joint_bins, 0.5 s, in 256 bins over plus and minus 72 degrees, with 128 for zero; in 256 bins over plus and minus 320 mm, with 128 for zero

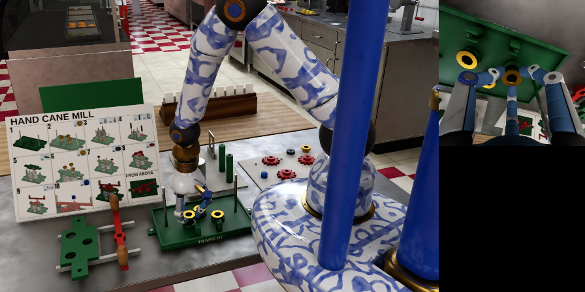R joints -48 35 -11 126 12 18 -35, 359 220 54, 5 -2 -100, 46 89 1, 27, tips 0 -21 146, 19 11 146, -19 11 146. Torso joints 581. Base. Camera -417 630 689, 75 -49 -44, -55 -83 -1

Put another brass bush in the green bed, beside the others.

125 130 126 128 127 126 130 22 128 128 128 128 128 128 128 128 128 128 128 128 128
